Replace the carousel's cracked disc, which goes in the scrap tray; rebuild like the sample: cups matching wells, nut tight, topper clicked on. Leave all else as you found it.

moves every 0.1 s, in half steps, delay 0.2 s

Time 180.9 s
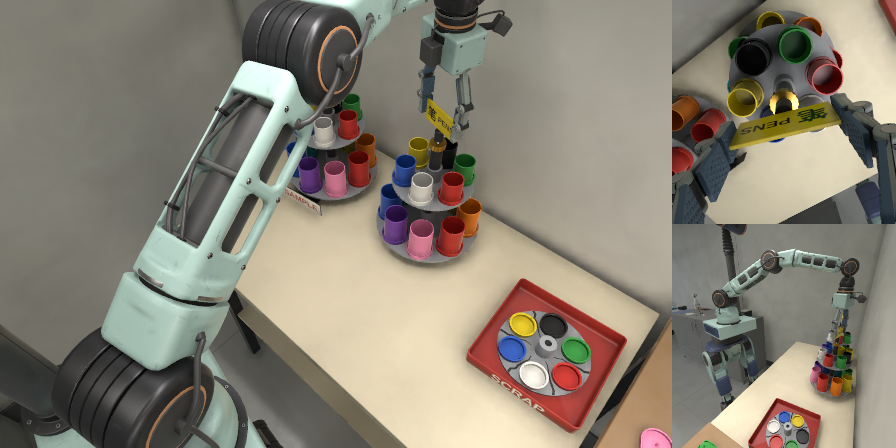C551 R539639428500600500546500411089e488561357

hold
R500516500
R500522500
R500528500
R500530500
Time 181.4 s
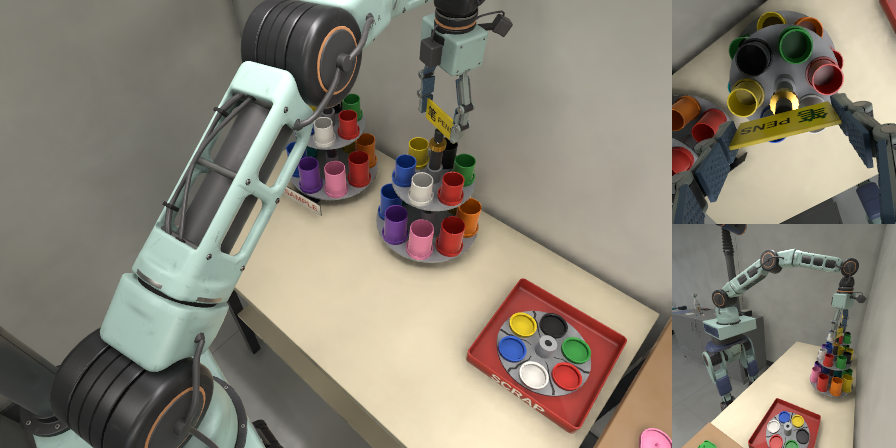C551 R539640427500600501546500411089e488561357

R500532500
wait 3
R500524500
R500518500
R500510500
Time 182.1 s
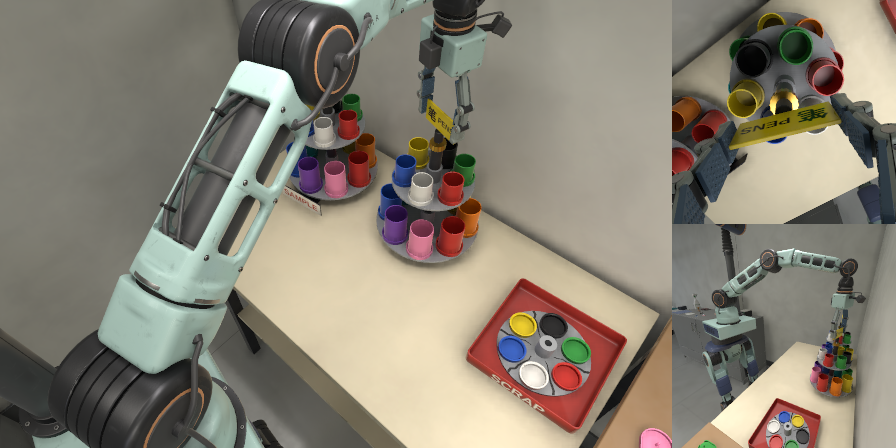C551 R539640427501600501546501411089e488561357

R500502500
R500500500
R500498500
R500496500
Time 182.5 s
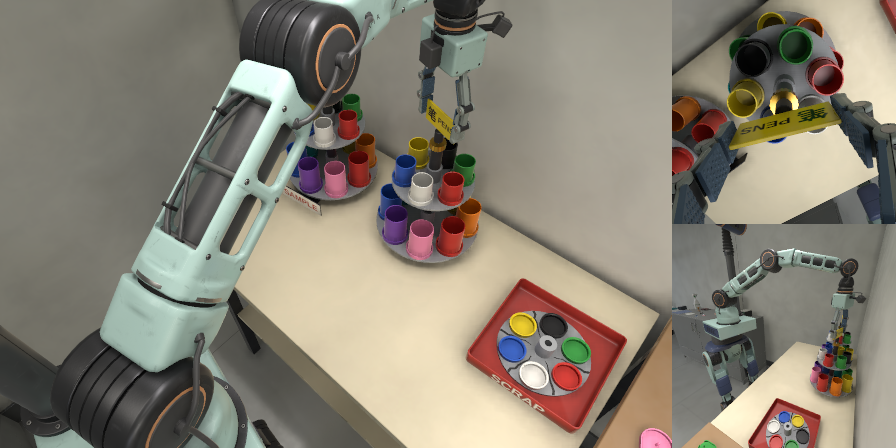C551 R539640427500600501546501411089e488561356

hold
hold
R500500500498500500525
R500502500
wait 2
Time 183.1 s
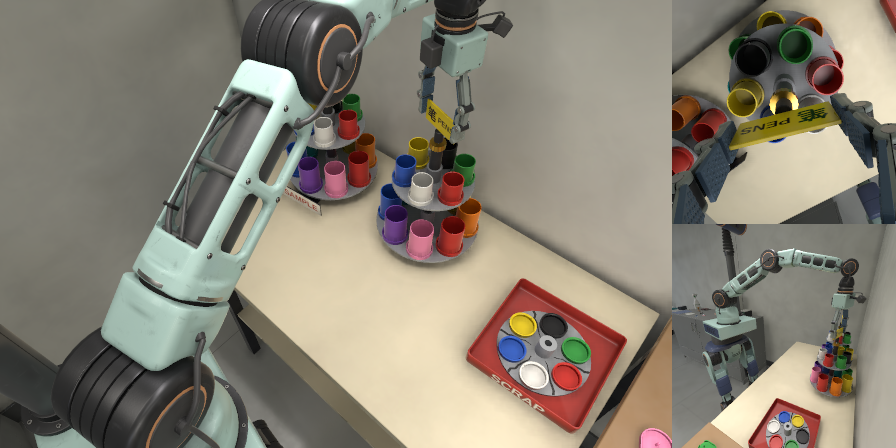C551 R539639428500600500546501411095e488561357

hold
hold
hold
hold
R500490500
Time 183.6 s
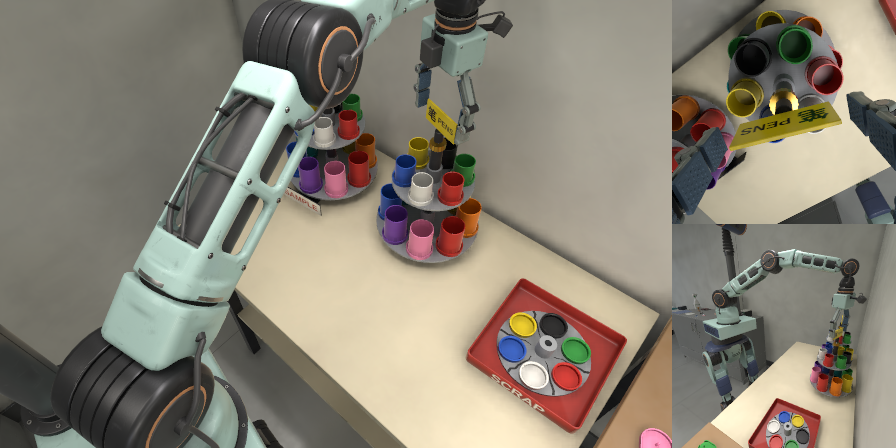C551 R539640427500600500546500411114e488562357

R500476500
R500454500
R498438498
R488432484
